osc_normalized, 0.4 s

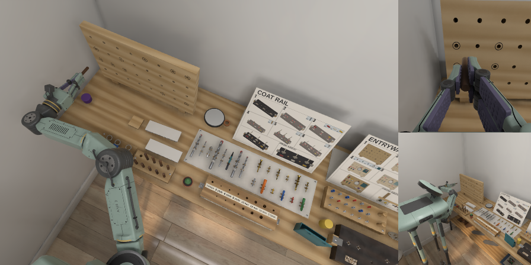R 745 571 253, 100 2 -7, 2 -100 1, 9. Base. Camera 394 -98 1100, 39 12 -92, 43 -90 7

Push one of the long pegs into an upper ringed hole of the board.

[0.031, 0.082, 0.031, 0.019, -0.083, -0.012, 1.00, 0.000, 0.000, 0.000]
